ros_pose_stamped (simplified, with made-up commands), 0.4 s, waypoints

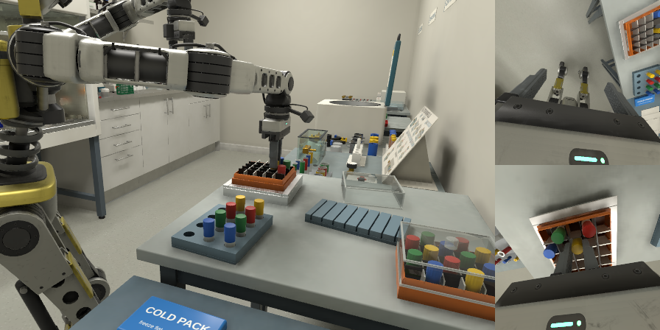R 557 -254 84, 0 0 -100, -78 -62 0, 20. L 402 27 326, 0 0 -100, 0 -100 0, 110. Base. Camera 25 -983 337, 50 82 -28, 86 -51 3
right_pose: {position: {x: 0.5569, y: -0.2544, z: 0.0841}, orientation: {x: -0.900, y: 0.435, z: 0.000, w: 0.001}}
right_gripper: {position: 0.0197}
left_pose: {position: {x: 0.4023, y: 0.0266, z: 0.3258}, orientation: {x: 1.000, y: 0.000, z: 0.000, w: 0.000}}
left_gripper: {position: 0.1100}
base: {forward: 0.0000, left: 0.0000, turn_left: 0.000}

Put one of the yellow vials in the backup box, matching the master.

right_pose: {position: {x: 0.5569, y: -0.2542, z: 0.0806}, orientation: {x: -0.900, y: 0.435, z: 0.000, w: 0.001}}
right_gripper: {position: 0.0318}
left_pose: {position: {x: 0.4022, y: 0.0266, z: 0.3259}, orientation: {x: 1.000, y: 0.000, z: 0.000, w: 0.000}}
base: {forward: 0.0002, left: 0.0000, turn_left: 0.000}
